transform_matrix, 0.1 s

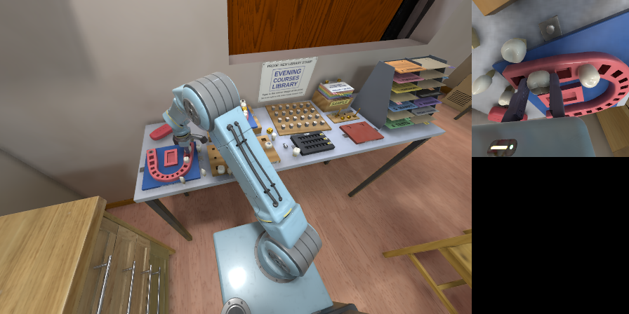R 555 266 965, 1 2 -100, -99 14 -1, 33. Base. Head -14 51. Camera 13 166 1533, 61 -16 -78, -25 -97 0
matrix: -0.144 -0.989 0.010 0.555 -0.989 0.145 0.021 0.266 -0.022 -0.007 -1.000 0.965; gripper: 0.033
base: 0.000 0.000 0.000
head: -0.251 0.890

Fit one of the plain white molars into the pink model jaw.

matrix: -0.144 -0.989 0.009 0.553 -0.989 0.145 0.020 0.266 -0.021 -0.006 -1.000 0.964; gripper: 0.048
